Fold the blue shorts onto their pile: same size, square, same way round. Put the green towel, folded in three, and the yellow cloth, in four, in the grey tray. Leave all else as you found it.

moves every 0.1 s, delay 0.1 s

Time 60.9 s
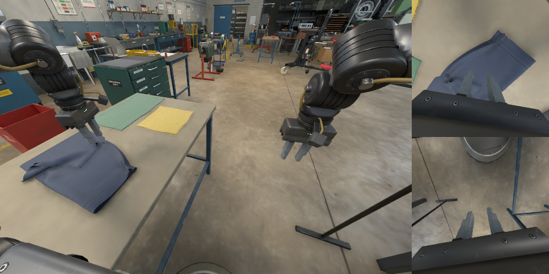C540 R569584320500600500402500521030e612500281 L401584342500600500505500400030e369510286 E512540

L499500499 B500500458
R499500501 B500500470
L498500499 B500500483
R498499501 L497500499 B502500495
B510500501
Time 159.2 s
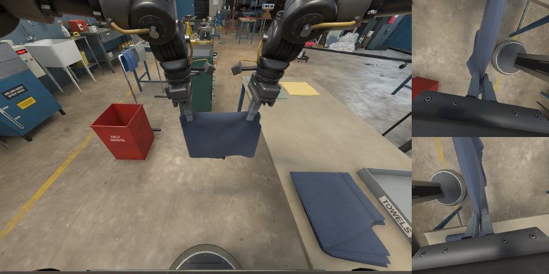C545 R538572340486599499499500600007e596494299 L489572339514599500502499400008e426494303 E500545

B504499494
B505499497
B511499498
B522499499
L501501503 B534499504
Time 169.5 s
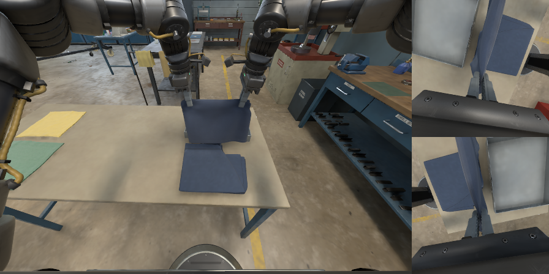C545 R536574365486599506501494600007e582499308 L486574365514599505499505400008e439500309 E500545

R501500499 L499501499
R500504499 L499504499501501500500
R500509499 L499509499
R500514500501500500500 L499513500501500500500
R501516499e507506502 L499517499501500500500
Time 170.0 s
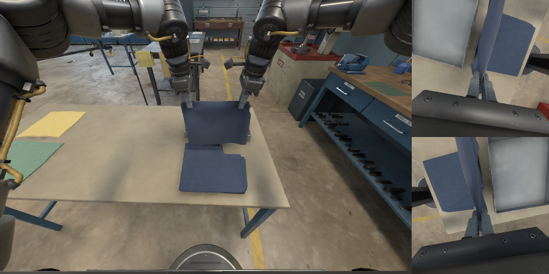C545 R535577365486599506501494600007e583501309 L486577365514599506498506400008e437502310 E500545

R501517497502501500500e509505501 L500517497502500500500e493504503
R501516494502501500500 L500516494502500500500
R500515491503500500500 L499514490503500500500
R500514489503500500500 L499514488503500500500
R500514488503500500500 L499514488503500500500
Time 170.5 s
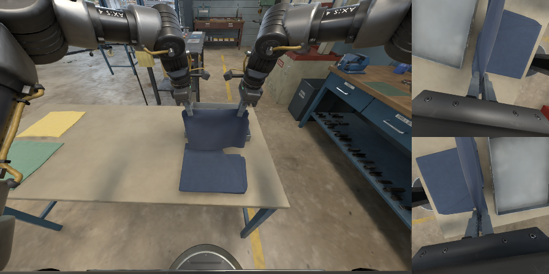C545 R536586362486599510502490600007e588504310 L486585362515598509498510400008e432504311 E500545

R500513488503500500500 L499514489503500500500
R500514488503500500500 L499514488503500500500
R500513487 L499514488
R500514487502500500500 L499514487502501501500
R500514487503501500500 L499514487503501500500
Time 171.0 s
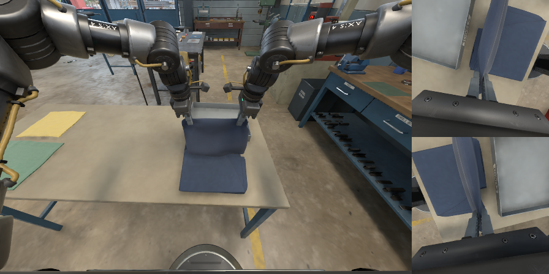C545 R535593356486598514501486599007e593506310 L486593357514598513498514401008e427507312 E500545

R500514488 L499513488503500500500
R500512487502500500500 L499513488503500500500
R500513487502500500500e506503500 L499514487
R500514488503500500500e505503500 L499514487502500500500
R500514488503500500500e504504501 L499514488502500500500
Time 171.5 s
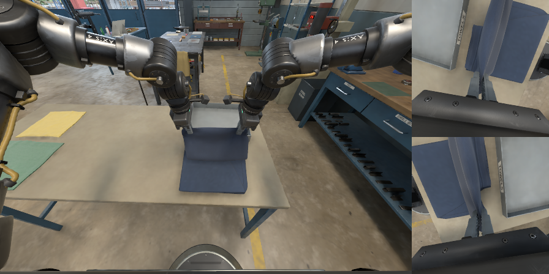C545 R535600350486597518502482598007e596509310 L486600351514597517498518402008e424509313 E500545

R500512488e504505501 L499512489503500500500
R500509490502500500500e503503501 L499510491
R500507493 L499507493
hold
hold
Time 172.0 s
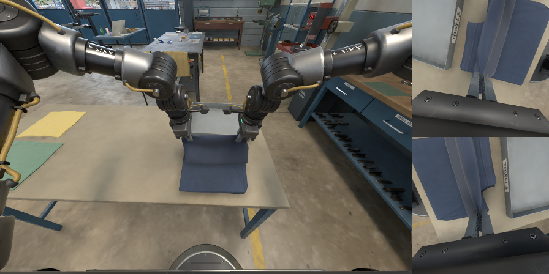C545 R535604346486597521501479598007e597511311 L486604347515597520499520402008e423511314 E500545

hold
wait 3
R501502497501500500500 L500502497501500500500
R501505494 L500505494502500500500
R500509490502500500500 L499509491
R500511488 L499511489502500501500
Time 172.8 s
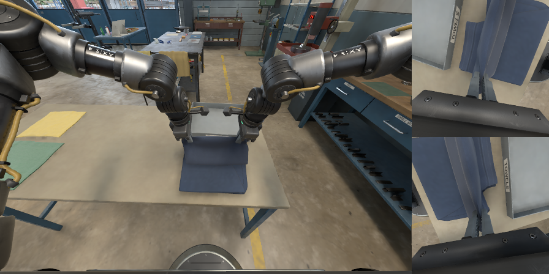C545 R535606345486597521501478598007e597511311 L486605345515597521499522402008e422512314 E500545

R499512487503500500500 L498512487503500501500e502502501
R499512487 L499513486503500500500e502502501
R500512486503501500500 L499512486503500500500
R500513486 L499513486502501500500
R500513486503500500500 L499513487502501500500
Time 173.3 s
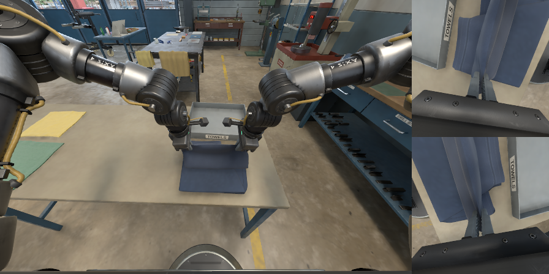C545 R535612338486596526502474597007e597514313 L486611339514596525499526403008e423514315 E500545

R499513487 L499513487502500500500
R499512487503500499500 L499513487503500500500
R500512487 L498512487503500500500
R500513486502500500500e492505505 L498513486
R499513487502500500500 L498513487502500500500
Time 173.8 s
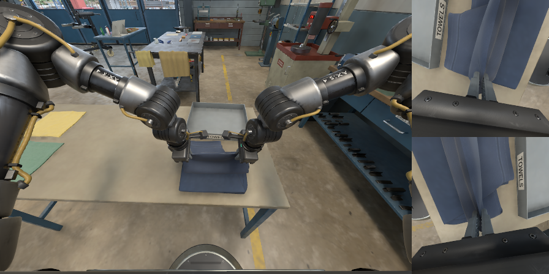C545 R534618332487595529502471596007e594518316 L485618333515594529499530405008e425517317 E500545

R499513487502500500500 L499513487
R500513486 L499513487
R500512486501500500500 L499512486501500500500
R500512487501500500500 L499512486
R499513486501500500500 L499513487501500501500
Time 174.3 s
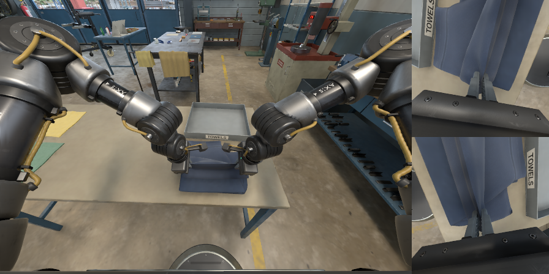C545 R534625325487594532502468595007e589522318 L485625326515594531499532405008e429522319 E500545

R499512487501500500500 L499513487501500501500e515506503
R500513486501500500500 L499513487
R500513486 L499512486501500500500
R500513486501500500500 L499513487501500500500
R499512487 L499513487501500500500
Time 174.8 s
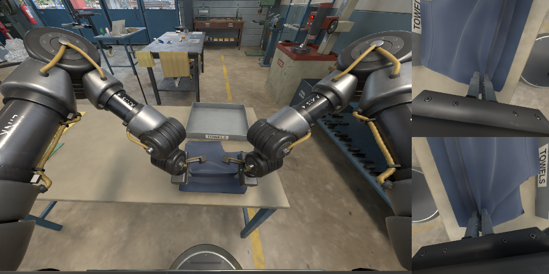C545 R534631319486593533502467594007e583527322 L485631320515593533499533406008e435526321 E500545

R500510490 L499511489
R500508492 L499508491
hold
R501503498
R501502500500500499500
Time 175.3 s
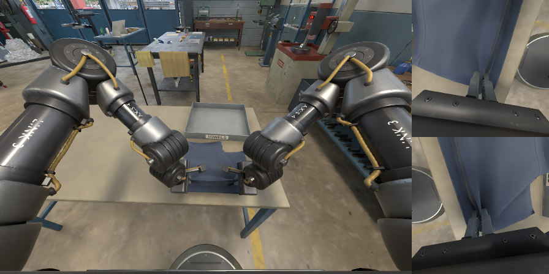C545 R534635315486593534502466594007e579530323 L485634316515593534499535406008e439529322 E500545

R501502500
hold
hold
hold
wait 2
R501501497495500500528 L499502496495500501528
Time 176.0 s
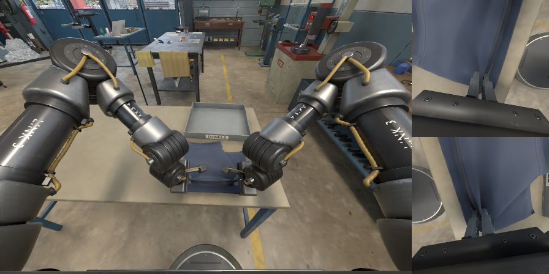C545 R534635315486593535501465594007e578530323 L485634316515593534499535406008e439529322 E500545

R501499495490500500500 L499501493490500501500
R501498493488500500500 L500499492487500501500
R500496494488500500500e517493494 L500496493487500500500
R499496493488500500500 L500495493488500500500
R499496493489500500500 L499496493489500500500
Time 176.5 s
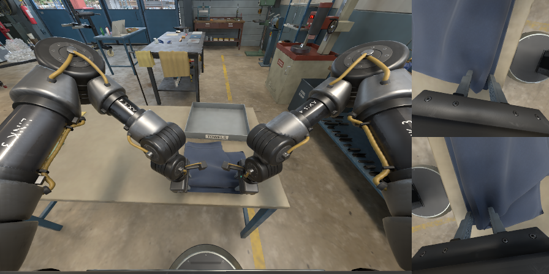C545 R534633312486597519501481598035e587528321 L484633313514597518499519402036e430528321 E500545

R499497495493500501500 L501498495493500500500
R500499499497500500500
L500500500
hold
hold
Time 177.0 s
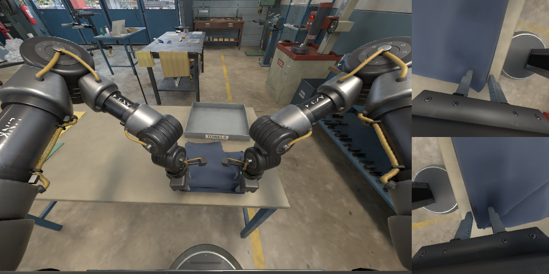C545 R534633310486598511501489599035e589528320 L484633311514598510498511401036e428528321 E500545

L500500499
hold
R500500497498500500500 L500500497498500500500
R500501491496500500500 L500501491495500500500
R500501484492500501500 L499502484492500500500e498501500
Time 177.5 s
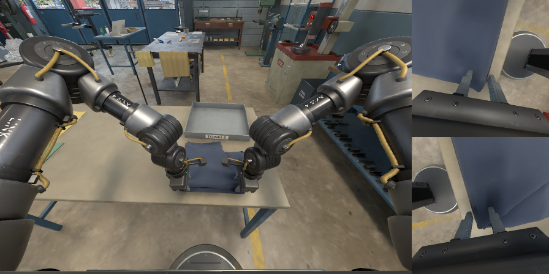C545 R534633310486599509501491600035e590528320 L484632310514599509499509400036e427528321 E500545

R499502476488500501500 L499502477488500500500
R501497478489500500500 L498496478489500500500
R505488486494501500500 L495487487
R508479495498501500500 L493479496498501500500
R510476497 L492476499
